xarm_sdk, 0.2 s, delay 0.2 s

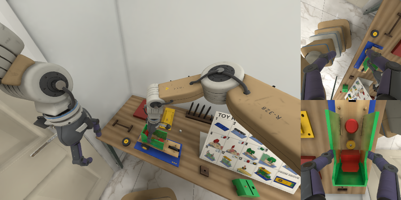R 406 -61 878, 1 2 -100, -86 50 0, 63, tips 0 -41 146, 0 39 146. L 270 152 1095, 0 -1 -100, 100 -8 1, 65, tips 0 42 146, 0 -40 147. Base. Head -7 41. Camera 103 -10 1417, 75 -9 -66, -12 -99 0
right.set_servo_cartesian([405.6, -61.4, 877.8, 180.0, 1.3, -120.3])
right.set_gripper_position(422)
right.move_thumb(0.0, -40.6, 145.8)
right.move_index(0.0, 38.7, 146.2)
left.set_servo_cartesian([270.1, 151.7, 1095.4, 179.7, 0.5, 85.2])
left.set_gripper_position(441)
left.move_thumb(0.0, 41.6, 146.2)
left.move_index(0.0, -40.4, 146.8)
base.move(0.0, 0.0, 0.0)
head.move(-7.2, 41.0)

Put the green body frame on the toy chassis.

right.set_servo_cartesian([405.7, -61.5, 877.4, 180.0, 1.3, -120.3])
right.set_gripper_position(514)
right.move_thumb(0.0, -50.8, 145.8)
right.move_index(0.0, 49.0, 146.3)
left.set_servo_cartesian([269.9, 151.7, 1095.6, 179.7, 0.4, 85.2])
left.set_gripper_position(443)
left.move_thumb(0.0, 41.7, 146.2)
left.move_index(0.0, -40.7, 146.8)
head.move(-7.3, 41.0)
